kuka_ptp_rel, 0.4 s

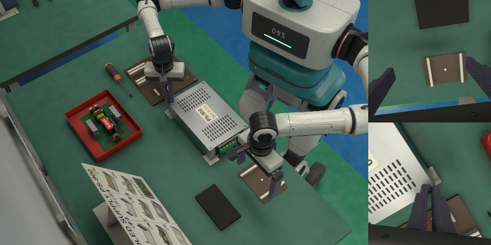R joints 77 56 -70 114 -93 101 -158, 414 -253 90, 0 1 -100, 57 -82 0, 8. L joints 111 34 -103 83 -73 91 -148, 519 191 167, 0 0 -100, -26 -97 0, 128. Torso joints 301. Base. Camera 1035 475 1267, -40 -43 -81, -65 75 -8

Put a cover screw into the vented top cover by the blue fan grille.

R: PTP_REL {A1 0.09, A2 -1.09, A3 -0.16, A4 -0.75, A5 -0.26, A6 0.12, A7 0.29}
R: GRIP(0.4)
L: PTP_REL {A1 -0.05, A2 0.01, A3 -0.01, A4 -0.11, A5 0.00, A6 -0.01, A7 -0.11}
